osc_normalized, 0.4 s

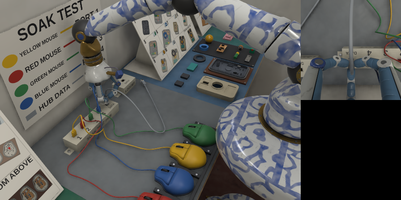R 623 54 59, -18 -2 -98, 50 86 -11, 10, tips 0 -13 133, 12 9 133, -9 6 130. Base. Camera 131 616 675, 37 -66 -65, -87 -49 0

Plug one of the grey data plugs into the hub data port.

[0.001, 0.001, -0.036, 0.000, 0.000, 0.000, 1.00, 0.000, 0.000, 0.000, 0.000, 0.000, 0.000, 0.000, 0.000, 0.000, 0.000, 0.000, 0.000]
